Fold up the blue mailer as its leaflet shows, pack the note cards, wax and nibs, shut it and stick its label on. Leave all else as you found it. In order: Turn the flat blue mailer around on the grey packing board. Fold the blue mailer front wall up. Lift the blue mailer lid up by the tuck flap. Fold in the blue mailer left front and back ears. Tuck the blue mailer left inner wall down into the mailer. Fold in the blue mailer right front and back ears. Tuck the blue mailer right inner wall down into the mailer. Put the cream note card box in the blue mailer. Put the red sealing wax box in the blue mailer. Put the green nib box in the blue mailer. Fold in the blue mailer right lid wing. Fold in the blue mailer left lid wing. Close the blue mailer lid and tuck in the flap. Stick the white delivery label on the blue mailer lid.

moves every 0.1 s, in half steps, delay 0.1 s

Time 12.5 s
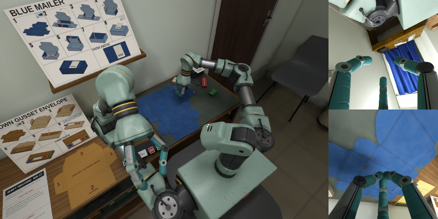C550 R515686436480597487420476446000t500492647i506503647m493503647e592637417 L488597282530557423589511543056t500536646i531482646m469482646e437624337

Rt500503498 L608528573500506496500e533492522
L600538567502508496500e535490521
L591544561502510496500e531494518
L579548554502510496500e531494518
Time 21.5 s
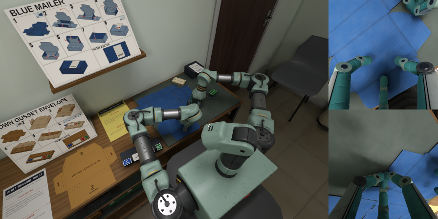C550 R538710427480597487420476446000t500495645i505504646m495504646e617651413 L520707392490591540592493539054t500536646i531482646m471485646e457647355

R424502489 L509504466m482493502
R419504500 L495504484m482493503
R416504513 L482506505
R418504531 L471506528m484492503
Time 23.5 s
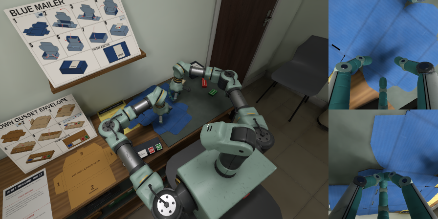C550 R504704442480597487420476446000t500495645i505504646m495503646e579647418 L482699404503598521590489541057t500536646i531482646m467481647e433643339

Rt500523483i469482471m531482471 L376496503477500486500m501501500
Rt500517489i476486480m525486480 L415498500485500491500
Rt500511493i483490487m518490487 L458498498
Rt500504497i490495494m510495494
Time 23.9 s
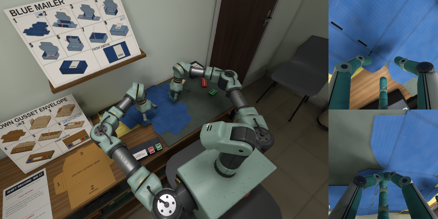C550 R504704442480597487420476446000t500495645i505504646m495504646e579647418 L461699404512599507589486543056t500536646i531482646m468482647e428642334

Rt500499499i497499498m503499498 L502498499500500500500
hold
hold
R501498468 L500498540514500510500
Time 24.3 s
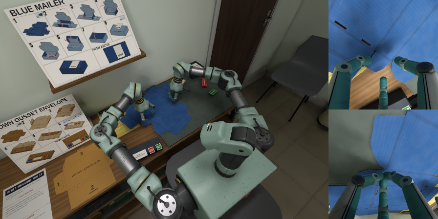C550 R504704442480597487420476446000t500492645i506504647m493504647e579647418 L460699404513599506589486543056t500536646i531482646m468482647e428642334

R502496440 L498498582529500519500
R506496416 L499498617542500528500
R507498417t500502499 L499502621544500529500
R505508423 L499520610541500526500
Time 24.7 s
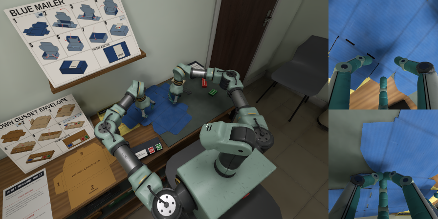C550 R504704435480597487420476446000t500492645i506504646m493504647e583647418 L459699416504598519590488541056t500536646i531482646m469482647e433642338

R504520431 L499538591533500522500
R501526454t500503500 L498544556521500515500
R499526477 L498538527
R500522493 L498526504
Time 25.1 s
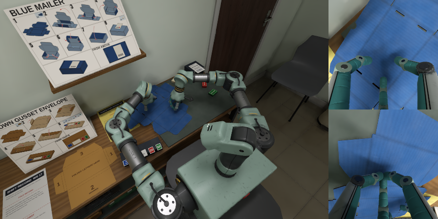C550 R505707423480597487420476446000t500492645i506504646m493504647e587650418 L458704434491592538592493539056t500536646i531482646m469482647e440647345

R501520497 L501522497
R501512497
Rt500512493i483490487m518490487 L501512497
Rt500522485i470482473m530482473 Lm495499502
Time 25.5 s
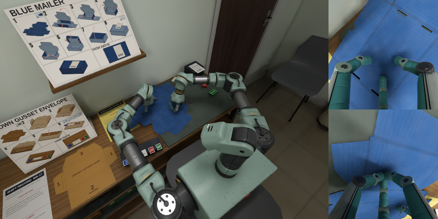C550 R505710422479597487420476446000t500494645i506505647m493505647e587652418 L458707434490591539592493539054t500536646i531482646m472483645e440650345

Rt500527479i465479463m536479463
Ri465479464m535479464 Lm493498502
Lm493498503
R510504496i465478465m535479465 L507506496m492498503
R518502495 L518506491m491497503
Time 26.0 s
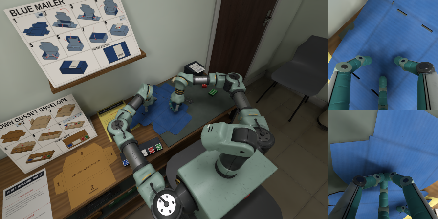C550 R505710422479597487420476446000t500496644i505505645m495504645e587652418 L458707434490591539592494539054t500536646i531482646m472483645e441650345

R533502496 L532506484m490497503
R544502495t500526480m536478464 L544504476m488499503
R553502494 L553504471m486499504e501510502
R554502492 L553504471m485499504
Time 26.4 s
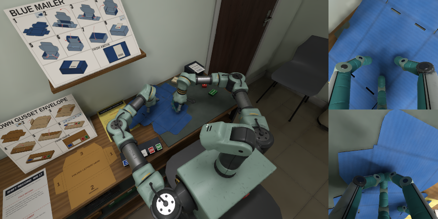C550 R510710422480597487420476446000t500496644i504505646m495504646e591652418 L463707432489591540592494539053t500536646i531482646m474480645e440649345

R539502494t500524483i467479468m533479468 L539506480m485499503
Rt500518487i473483476m527482476 Lm484500503
Rt500513492i480487484m520486484 Lm483500503
Rt500506496i487492492m512490491 Lm483501503
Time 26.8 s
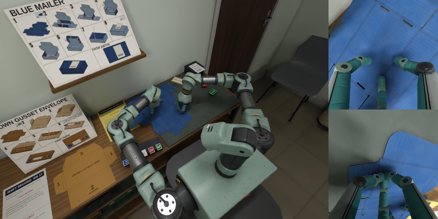C550 R516710421479597487420476446000t500496644i505505646m495504646e598652418 L468707430489591540592494539054t500536646i531482646m473480646e440649345

Rt500500499i495497497m504495497 L506508494m482501503
R498500501t500505497i490494494m510493493 L505504490m481501502
R489482516t500501499i495496496m505496496 L505486471m480502502
R476464537t500493501i504502499m496501499 L502468447m479502502
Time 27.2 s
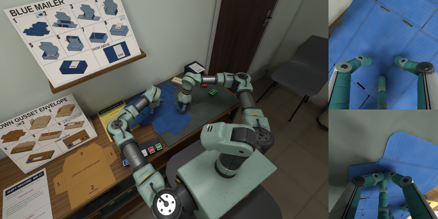C550 R516710421480597486420476446000t500494644i506504646m494504646e598652418 L468707430489591540592494539054t500536646i531482646m473480646e440649345

R457460563t500487502i511506501m490506501 L498468416
R447476577i511506501m490506501 L491480397m494499500
R443500582 L492502391m510499499
R449518573 L494518404m514500498
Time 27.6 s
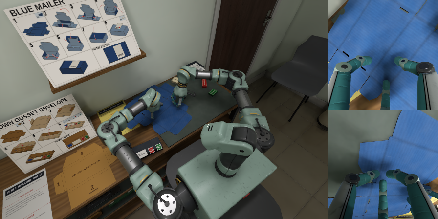C550 R509705433480597486420476446020t500481647i515509646m485508646e589649418 L468703416490591540592493539065t500536646i531482646m454482648e432645338

R466524548i501501500m499501500 L498524437m512500498
R482522521t500501500i499500500 L501522471
R491512501m501500500 L504514495m503500500
R492504495i500499500 L506506506
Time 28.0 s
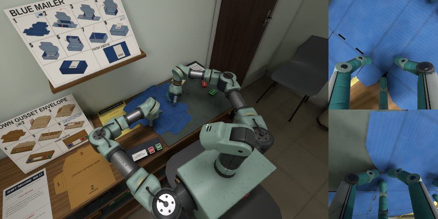C550 R503709441480597486420476446023t500481647i517510647m483510647e579650418 L468707406490591540592493539057t500536646i531482646m468482646e425647332

R490500492 L505502508
R490500492 L504502510
Lm500502500
hold
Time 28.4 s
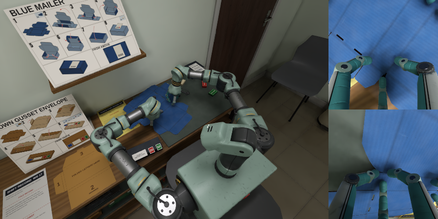C550 R501709440480597487420476446022t500481647i517509647m484509647e577651418 L469707407490591539592493539057t500536646i531482646m469480646e426647333

Lm500503500
Rt500499500 Lm500503501
Lm500504501
R501500494 L503500501
R515500483 L513500491m500504501
R533500470 L527500478503500498500
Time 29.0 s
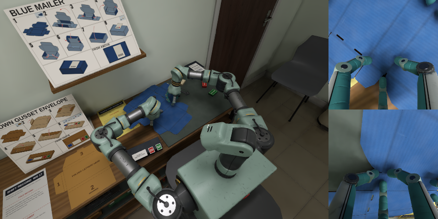C550 R501709440480597487420476446022t500481646i517509647m484509647e577651418 L469707407490592539592494539057t500536646i531482646m469481647e427647333

R547500455 L538500466503502493500m499504500
R555500448e565502501 L544498460501504487500
R558500442t500500501e565500499 L544498458501506483500m496504500e487528487
R561500440 L544498458500506481500
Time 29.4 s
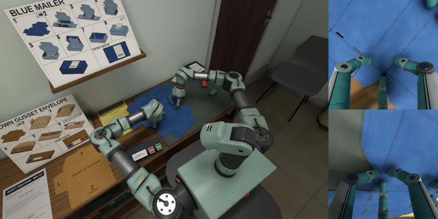C550 R509709433480597487420476445022t500481646i517509647m484509647e586651419 L475707402494592540592490538055t500536646i531482646m471482646e426647332

R565500442 L548500460500506481500m497504500
R571502448 L556500464500506481500
R581502460 L569500470500506481500
R589502472 L583500478502506480500
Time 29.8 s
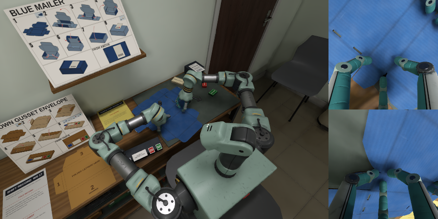C550 R520709424480597488420476445022t500481647i517509647m484509647e599650418 L483707395506592539592480535056t500536646i531482646m469482646e424652330

R594502492 L598500487500504481500m497503501
R597500507 L611500496502504480500
R598500523 L621500501501504483500
R597500533 L628500504502504480500
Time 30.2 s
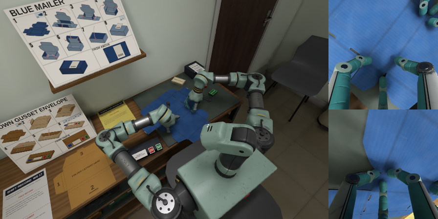C550 R536709423480597487420476445021t500482647i517509647m484509647e614651414 L500707393517590539590470532056t500536646i531482646m470481647e428656335

R593500538t500498500 L634500502502504480500
R585500536 L630500500502504480500
R556500524t500498501 L593500497m495504500
R528500511t500498501 L548500498
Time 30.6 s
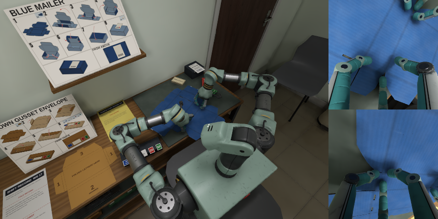C550 R552709430480597487420476446021t500482646i517509647m484509647e627650409 L523707394527588539587460530055t500536646i531482646m470482647e440660344

L513500499
Rt500497501 Lm496504501
Rt500496502
R503500498 L511500498501500497500
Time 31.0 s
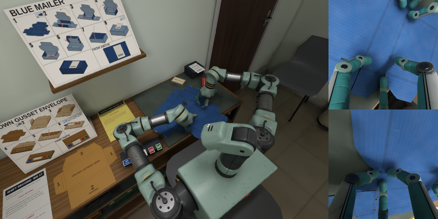C550 R553709431480597487420476445021t500482646i517509647m484509647e629650408 L526707394528588539586459529056t500536646i531482646m468483646e444662347

R515500505 L544500491502502492500
R527500509 L581500482500502486500m496502501
R525500510 L602498473503504482500
R510500508 L598498471503504482500
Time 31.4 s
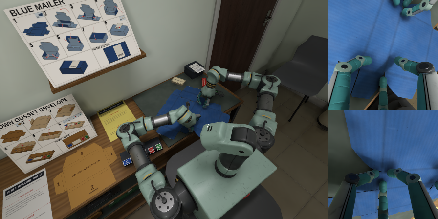C550 R556709432480597487420476445022t500481647i517509647m484509647e630650407 L534707392533586538585455529056t500536646i531482646m469482646e447663348

R485500507 L581498474505504482500
R462500508 L564500481505502482500m497503501e532546506
R442500509 L546500490m498501501
R427502509t500497501 L532500498
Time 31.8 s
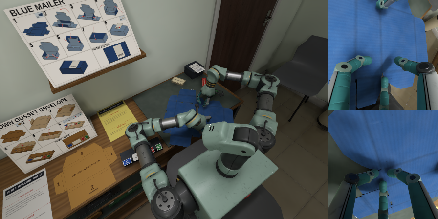C550 R554709434480597487419476446022t500480647i517509647m484509647e628650408 L548707388542582539580446526056t500536646i531482646m467485647e455669352

R417502508 L521498508
R410502508t500498501 L513498513m499498500
R403502508e413500532 L500498519
R396502507e407502526 L490498525
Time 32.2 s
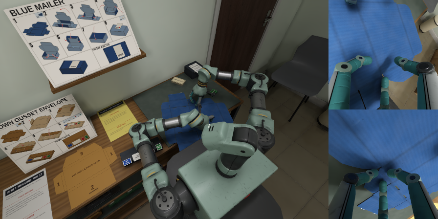C550 R540709435481597487419476446023t500479647i517509647m484509647e617650413 L552707389543581540579445526057t500536646i531482646m465485647e459671353

R392502512t500500501e398500522 L479498537m501497500
R393504521t500501500 L472500549m502497500
R398504534 L466500562m502496500
R409502546 L464500573m503496500
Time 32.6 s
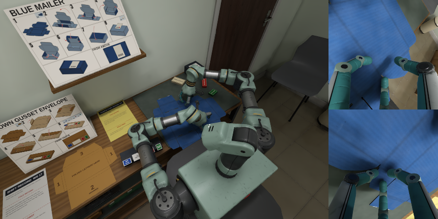C550 R522709438481597486419476446022t500480647i517509647m484509647e600650417 L549707396543581540579445526057t500536646i531482646m466485647e458671352

R423502554 L463502576m503495500
R437502557 L466500576m503494500
R448500557 L469500570m504494500
R456500554 L473500562
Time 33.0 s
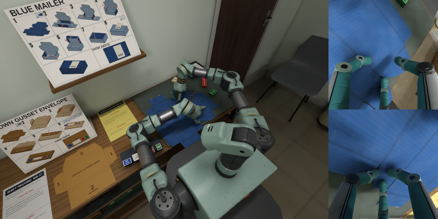C550 R509709447480597486419476446021t500482646i517509647m484509647e582649418 L543707409544581539579445526057t500536646i531482646m467484646e457670352

R472500537 L481502541m503494501
R486498519 L489494519
R496484505 L478462502499500503500
R498470501t500497501 L458430494497500507500
